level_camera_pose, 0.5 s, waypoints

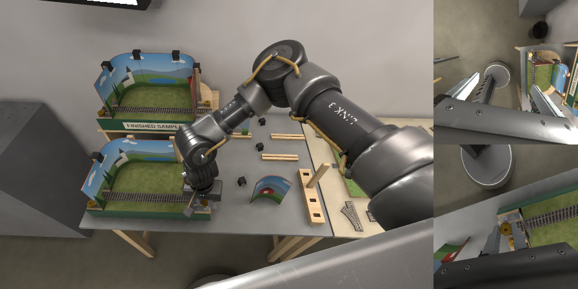R -39 652 271, 1 100 0, -99 1 13, 24. L -456 271 100, 1 100 0, 36 0 93, 110. Base. Head -14 52. Camera 768, 0 79 62, 100 0 0
R490663318501600500401501513024 L386568275501600500536500593110 B500500500 E500500

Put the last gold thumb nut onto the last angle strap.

R490667318500600500401500513000 E498500
